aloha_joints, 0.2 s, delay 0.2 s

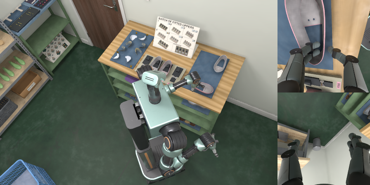R joints -21 9 140 7 -97 -67, 362 -254 166, 37 0 -93, 26 96 10, 126, tips 0 -75 146, 12 74 147, -12 74 147. L joints 6 1 95 -5 -90 31, 490 271 48, 18 11 -98, -83 -51 -21, 20, tips 0 19 145, 12 -18 147, -12 -18 147. Torso joints 876. Base. Camera -78 -556 1726, 5 50 -86, 94 -32 -14
[0.098, 0.024, 1.659, -0.087, -1.579, 0.544, 0.16, 0.000, 0.019, 0.145, 0.012, -0.018, 0.147, -0.012, -0.018, 0.147, -0.365, 0.161, 2.446, 0.117, -1.697, -1.166, 1.00, 0.000, -0.075, 0.146, 0.012, 0.074, 0.147, -0.012, 0.074, 0.147, 0.876, 0.000, 0.000, 0.000]

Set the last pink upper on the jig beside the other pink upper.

[0.098, 0.024, 1.660, -0.087, -1.578, 0.544, 0.09, 0.000, 0.015, 0.145, 0.012, -0.013, 0.147, -0.012, -0.013, 0.147, -0.364, 0.161, 2.446, 0.117, -1.697, -1.166, 1.00, 0.000, -0.075, 0.146, 0.012, 0.074, 0.147, -0.012, 0.074, 0.147, 0.876, 0.000, 0.000, 0.000]
